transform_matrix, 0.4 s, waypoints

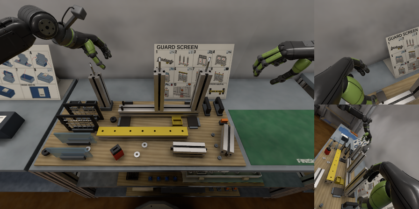R 465 -341 345, 12 32 -94, 32 88 34, 46, tips 15 16 124, 23 77 125, 6 77 125, -10 40 66, -21 39 59. L 603 202 315, -1 -42 -91, -100 1 0, 58, tips 15 -10 124, 24 -83 125, 6 -83 125, -10 -40 66, -21 -40 59. Base. Head 0 49. Camera 102 -1 625, 66 0 -75, 0 -100 0
right matrix: -0.939 0.323 0.119 0.465 0.344 0.882 0.322 -0.341 -0.001 0.343 -0.939 0.345; gripper: 0.046; thumb: 0.015 0.016 0.124; index: 0.023 0.077 0.125; middle: 0.006 0.077 0.125; ring: -0.010 0.040 0.066; little: -0.021 0.039 0.059
left matrix: -0.003 -1.000 -0.005 0.603 -0.908 0.005 -0.420 0.202 0.420 0.003 -0.908 0.315; gripper: 0.058; thumb: 0.015 -0.010 0.124; index: 0.024 -0.083 0.125; middle: 0.006 -0.083 0.125; ring: -0.010 -0.040 0.066; little: -0.021 -0.040 0.059
base: 0.000 0.000 0.000
head: 0.000 0.849

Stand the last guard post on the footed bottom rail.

right matrix: -0.939 0.318 0.132 0.465 0.344 0.884 0.315 -0.340 -0.017 0.341 -0.940 0.345; index: 0.023 0.076 0.125; middle: 0.006 0.078 0.125
left matrix: -0.012 -1.000 -0.010 0.618 -0.911 0.015 -0.412 0.273 0.412 0.004 -0.911 0.279; middle: 0.007 -0.083 0.125
base: 0.001 0.000 -0.001
